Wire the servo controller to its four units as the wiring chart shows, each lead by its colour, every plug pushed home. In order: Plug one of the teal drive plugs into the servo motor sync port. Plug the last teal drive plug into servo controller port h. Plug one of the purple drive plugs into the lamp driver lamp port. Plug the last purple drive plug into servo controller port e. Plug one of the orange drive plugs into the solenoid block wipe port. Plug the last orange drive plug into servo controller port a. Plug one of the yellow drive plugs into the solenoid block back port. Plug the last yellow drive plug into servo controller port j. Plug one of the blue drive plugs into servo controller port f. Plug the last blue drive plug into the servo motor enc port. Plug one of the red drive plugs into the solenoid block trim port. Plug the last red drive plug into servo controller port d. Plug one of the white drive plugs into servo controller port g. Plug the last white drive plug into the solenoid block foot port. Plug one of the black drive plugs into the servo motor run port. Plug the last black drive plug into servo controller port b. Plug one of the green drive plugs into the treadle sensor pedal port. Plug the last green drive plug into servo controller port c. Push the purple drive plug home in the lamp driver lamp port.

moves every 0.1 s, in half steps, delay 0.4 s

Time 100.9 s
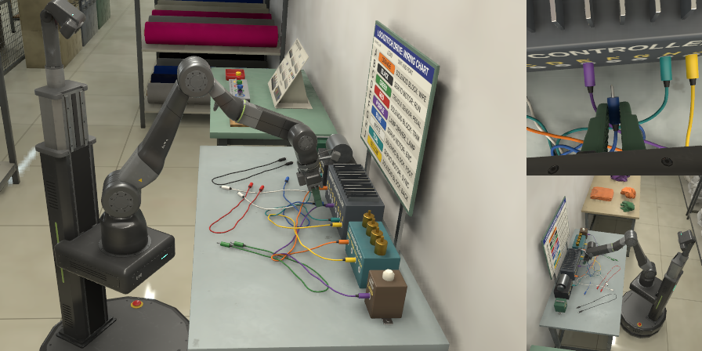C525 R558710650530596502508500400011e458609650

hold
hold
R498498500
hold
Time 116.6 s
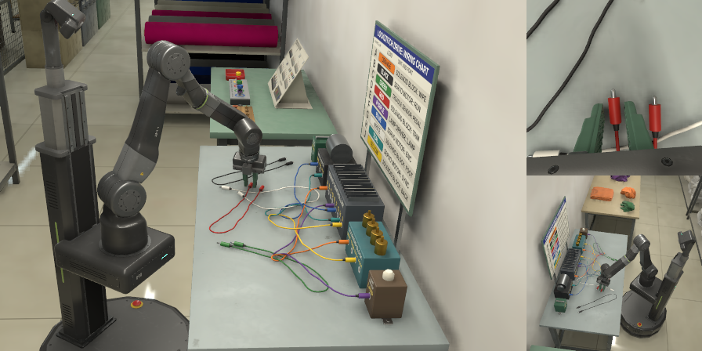C525 R501724707506596527598500478021e437602665

hold
hold
hold
R500486498
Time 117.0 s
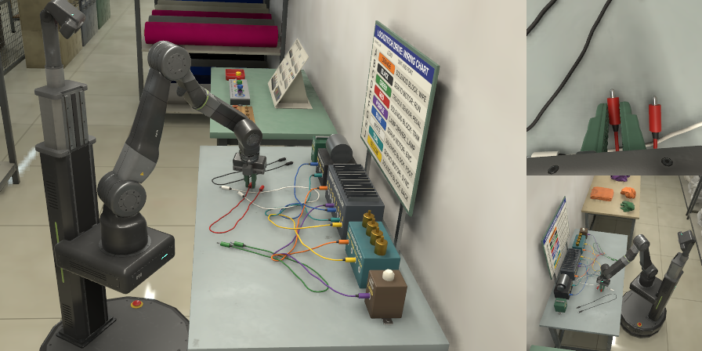C525 R501724707506596527598500478011e437602665

R503468494
R508446483500504500500
R513430467500508500500
R525430444500514500500
R537440423500520500500
R545458408500526500500
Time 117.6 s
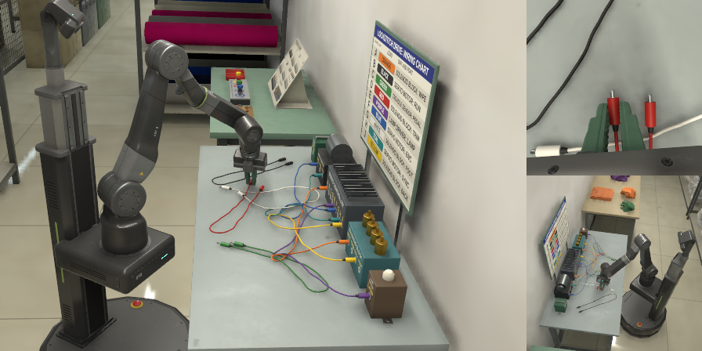C525 R502720706506596527598500478011e435601664

R548474400500528500500
R550488398500530500500
R548496398500534500500
R548498396498536500500
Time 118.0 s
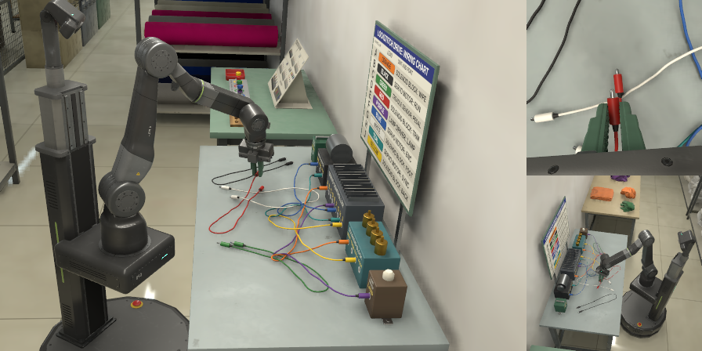C525 R508706692509596526594500466011e429598655

R548498396498536498500
R548500396500536498500
R548500396500536500500
R550500396500538500500
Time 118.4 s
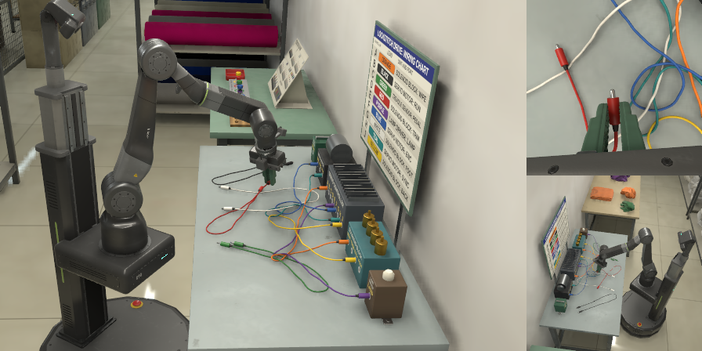C525 R519703670515596524583501444011e431597649

R548498398498538498500
R548498398498536498500
R548498396500536498500
R548500396500536500500
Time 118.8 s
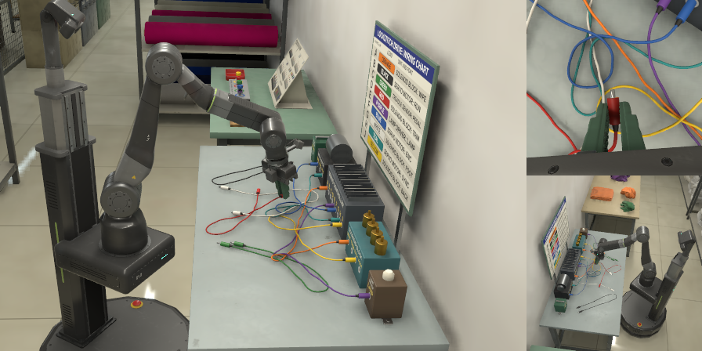C525 R531703644522596519562501421011e439599642

R548500398498534500500
R550500398498530498500
R552504400498528498500
R555512407500526500500
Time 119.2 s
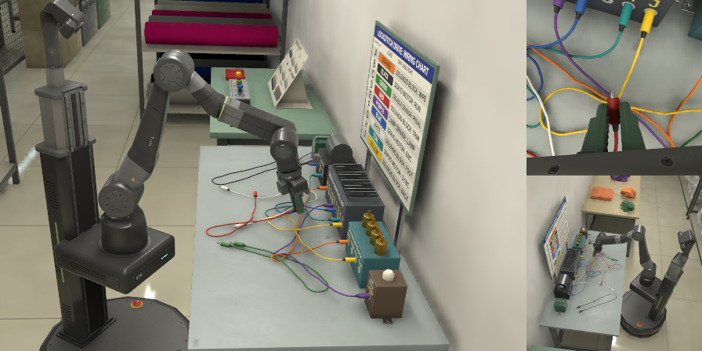C525 R542703621526596512538501407011e447603636

R560520417500522500500
R558530441498516498500
R551536471498510498500
R539532490
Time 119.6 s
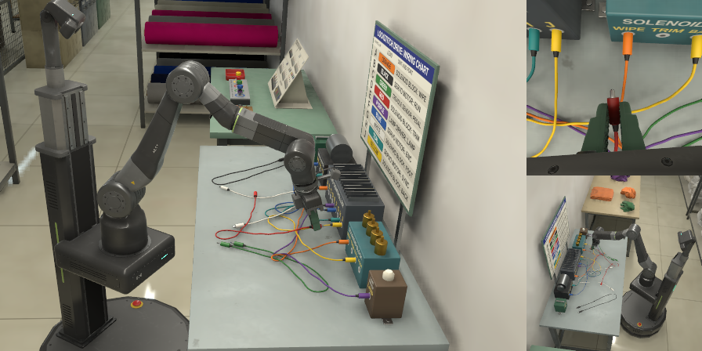C525 R552704602528596506519500402011e455607630

R528526501
R518516504
R510510503
hold
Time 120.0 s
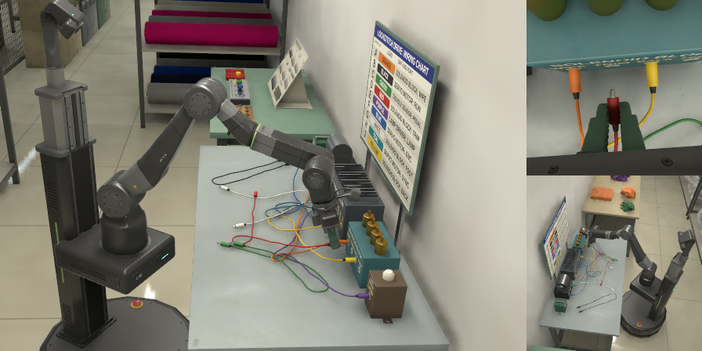C525 R565712590529596503508500400011e470618624

hold
hold
hold
hold
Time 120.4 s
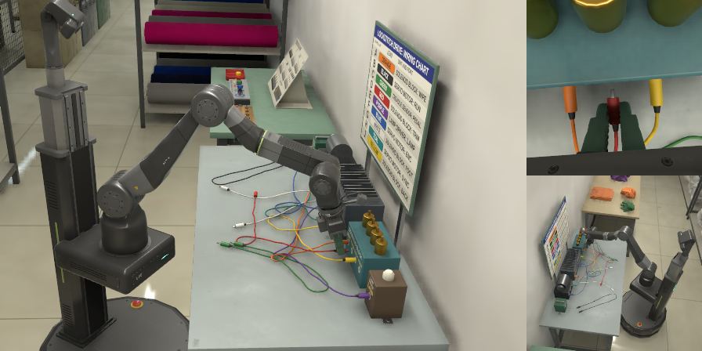C525 R568715591529596502508500400011e473621623

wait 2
R502498500
R504498500500500498500
R506498501
R508498501
R512498501
R516498503
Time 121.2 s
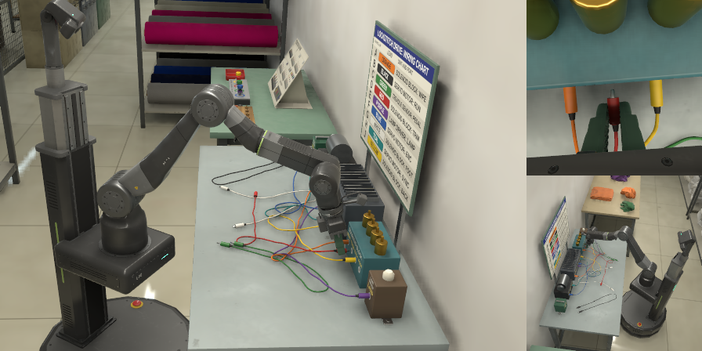C525 R568715591529596502508500400011e473621623

R518498504
R520498504
R520498502
R510498501
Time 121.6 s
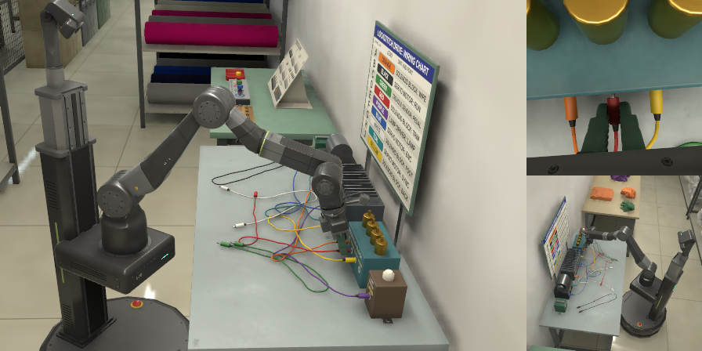C525 R570715591529596503508500400011e475623623

R504498500
R500498500
R498498502
hold
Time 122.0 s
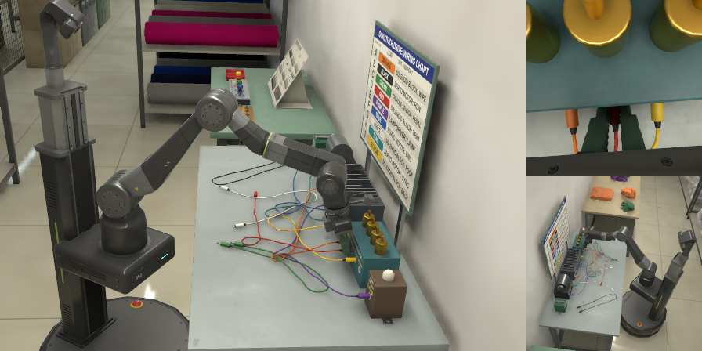C525 R572715591528596503508500400011e476624623

hold
hold
R500498502500500500510
hold
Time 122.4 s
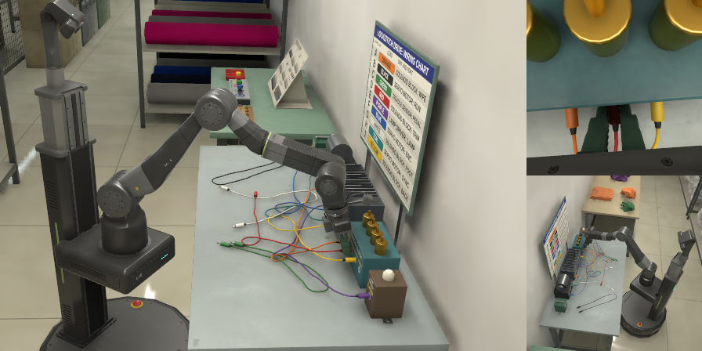C525 R572715591530595502508500400011e476623623

hold
hold
R496496500
R492486499
R486474501
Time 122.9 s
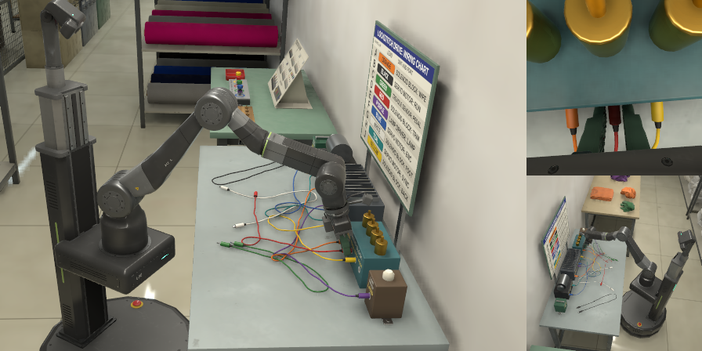C525 R572715591530596502508500400021e476623623

R475460510500496498500
R462452524500490500500
R447458555500480500500
R436474584500470500500
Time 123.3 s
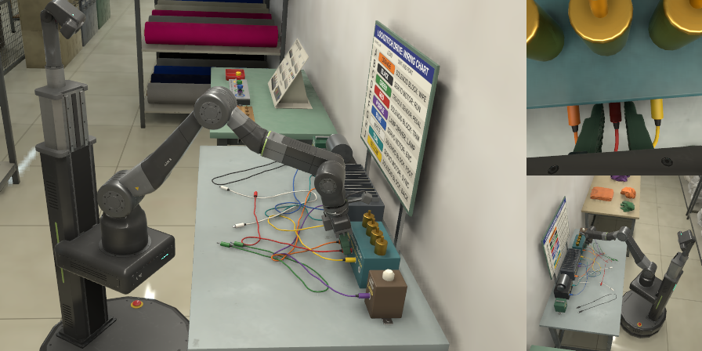C525 R571713591530595502508500400021e475622624

R430486600500462500500
R428494606500456502500
R428500608500450502500
R429502610502446500500
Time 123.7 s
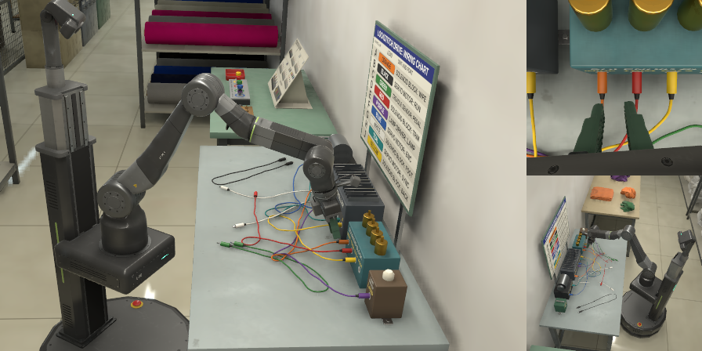C525 R562704600530595506519500402021e466614627

R430504608502444500500
R430504608500442502500
R429502610500442502500
R427502610502444500500
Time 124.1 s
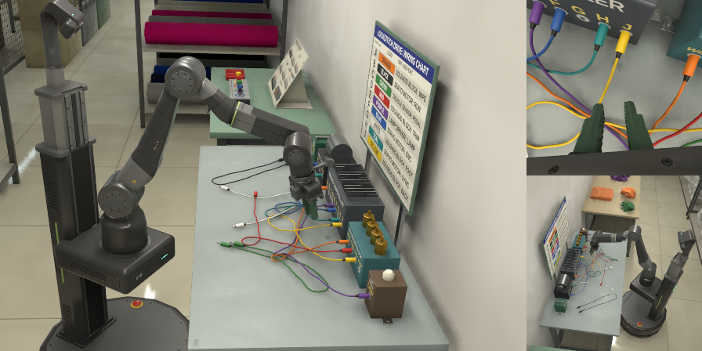C525 R547704624526595515552499415021e453606635

R428504608502446500500
R428506606500448502500
R430512606500450502500
R432514604502456500500
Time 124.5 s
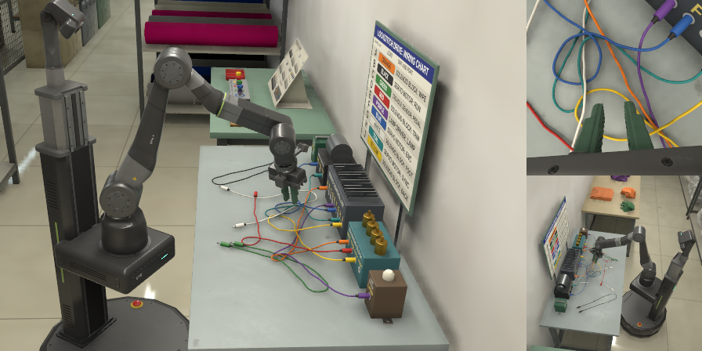C525 R532705648517596524583499444021e444601642

R437518594502464500500
R446520579500474500500
R463518557500484500500
R477512534502492502500
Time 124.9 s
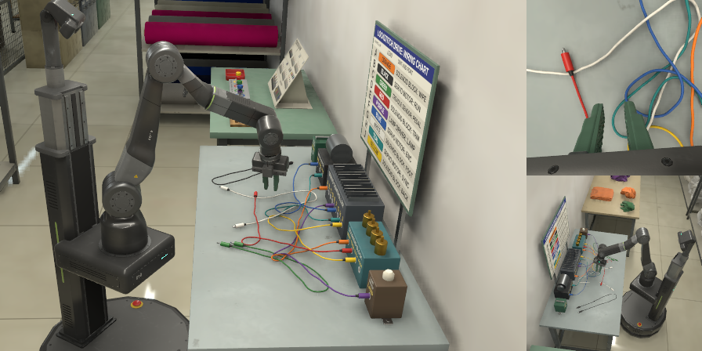C525 R517707672506596529598500480021e437599648

R489506515
hold
hold
hold
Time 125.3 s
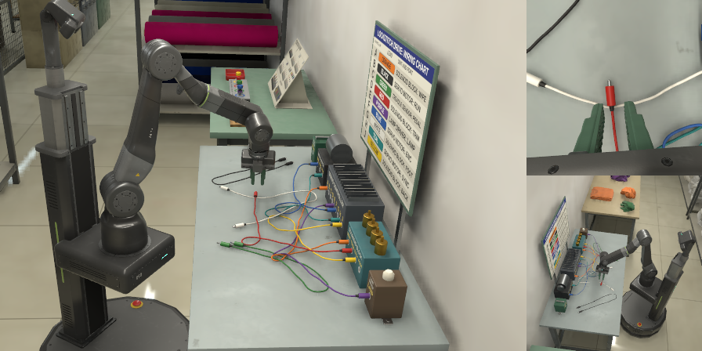C525 R507711687501596529600500497021e434598653

hold
hold
R500500498
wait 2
R498498498
hold
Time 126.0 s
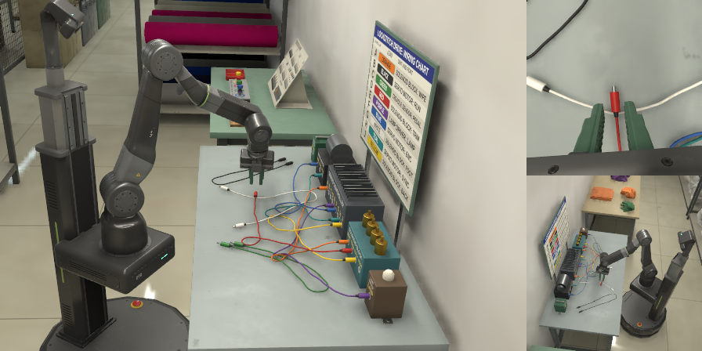C525 R506712689500595530600500497021e434599654

R498500498
R498510500
R498522502
R500534502
R498540502498498498500
R498536500
R498526500500500500500
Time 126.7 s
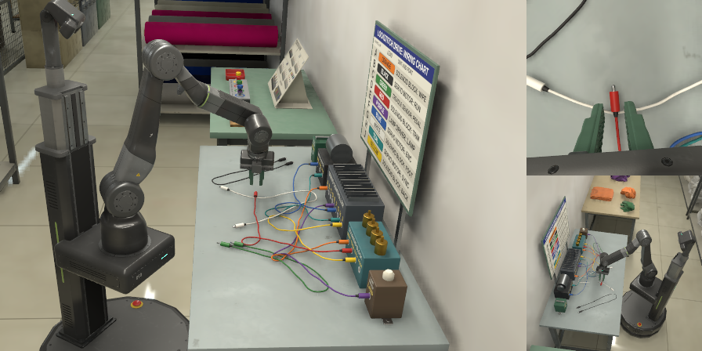C525 R506713689500595530600500497021e435599655

R498516498
R498510498500500500479
hold
hold
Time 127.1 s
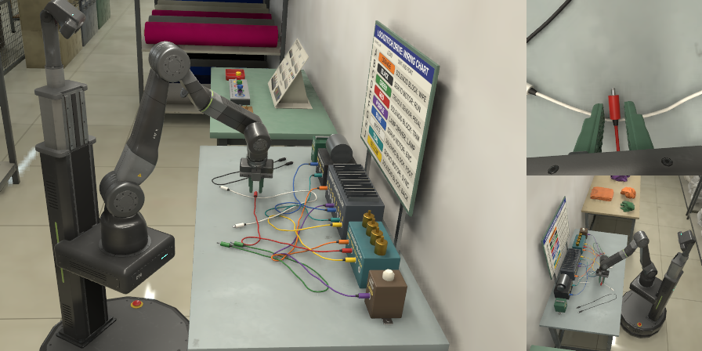C525 R506721689501596529600500498021e439601657

R498500500
hold
hold
hold
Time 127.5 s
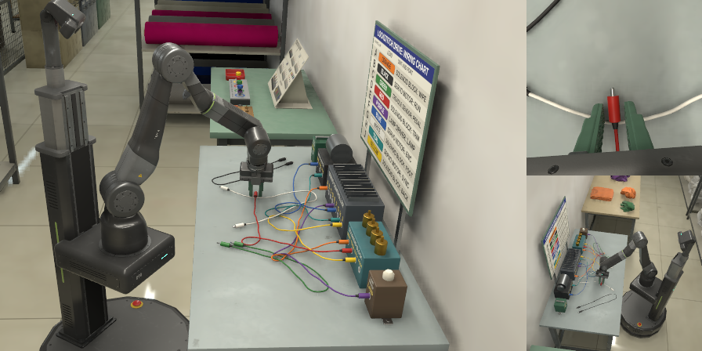C525 R506723689501596529600500498021e441602658

hold
R500486498
R504470496500502500500
R511452495500508500500
R519440490500518500500
R538436479500536500500
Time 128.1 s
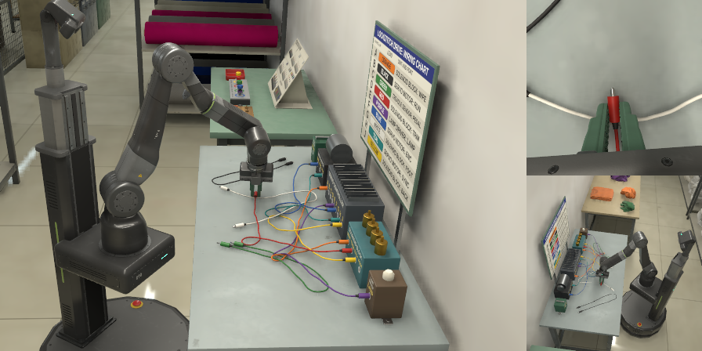C525 R506723689501596529600500498011e441602658

R557440471500554500500
R570454462500566500500
R576470457500572498500
R580484457500574498500
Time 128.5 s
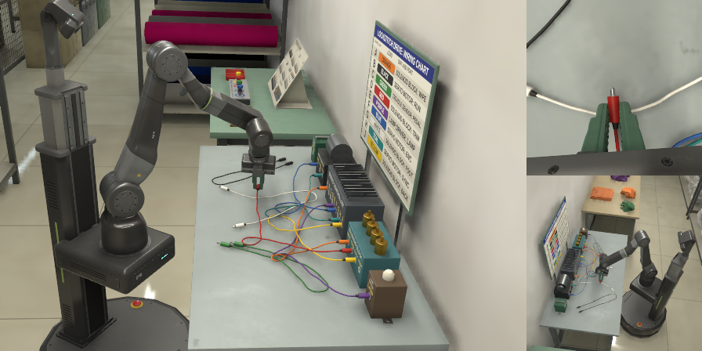C525 R509714688503596529600500491011e436600655

R581492455500576498500
R581498455500576498500
R581504455500574498500
R582512460500568498500
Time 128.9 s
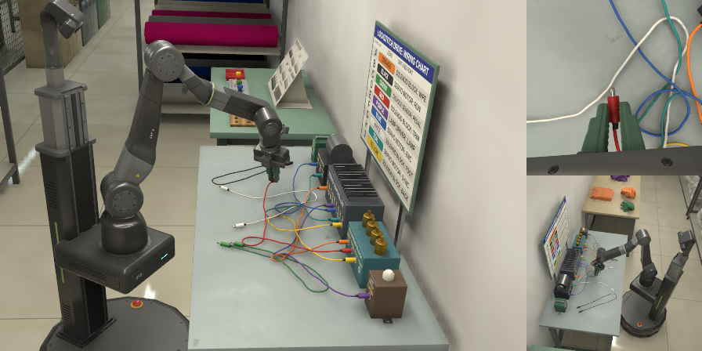C525 R523704680515596525584500446011e436599652

R580518465500560500500
R569526476500542500500
R553532489500524498500
R539530496500512498500
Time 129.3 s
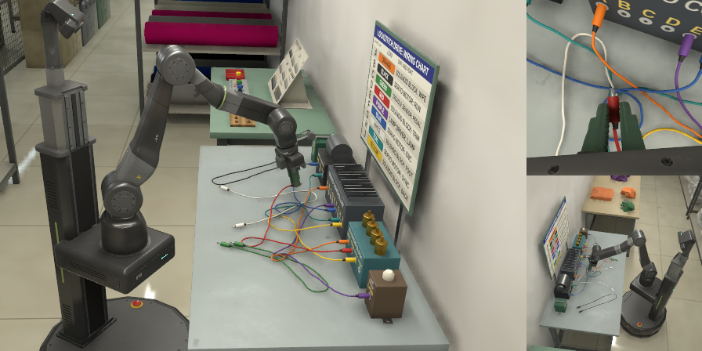C525 R544704669527596511536500407011e448604654

R526526500
R516518502
R510510501
hold
